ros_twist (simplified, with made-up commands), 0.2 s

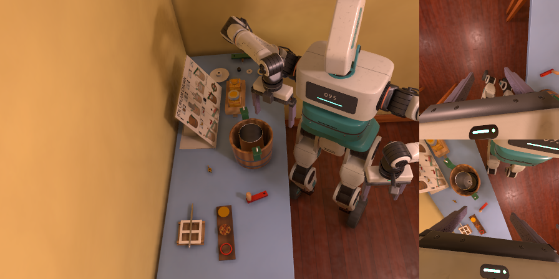R 351 -128 476, 0 0 -100, 0 100 0, 128. L 400 300 337, 0 0 -100, 54 -84 0, 90. Base. Camera 1129 340 1590, -41 -44 -79, -56 81 -16

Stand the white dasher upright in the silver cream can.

right_twist: {linear: {x: 0.044, y: -0.077, z: -0.066}, angular: {x: 0.00, y: 0.00, z: 0.00}}
right_gripper: {position: 0.128}
left_twist: {linear: {x: 0.000, y: 0.000, z: 0.000}, angular: {x: 0.00, y: 0.00, z: 0.00}}
left_gripper: {position: 0.090}
cmd_vel: {linear: {x: 0.000, y: 0.000}, angular: {z: 0.00}}
